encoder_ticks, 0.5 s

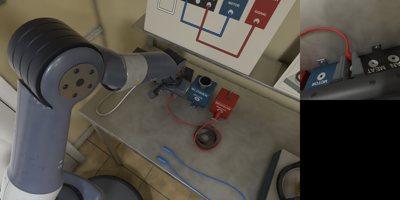R joints 26 43 80 3 44 -12, 554 -226 51, 23 -6 -97, 28 96 0, 11. Torso joints 493. Base. Camera 126 -275 671, 51 17 -84, 31 -95 -1
2339,2533,2962,2086,2544,1915,11,493,0,0,2048

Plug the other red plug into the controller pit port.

2334,2568,2901,2083,2570,1923,0,493,0,0,2048
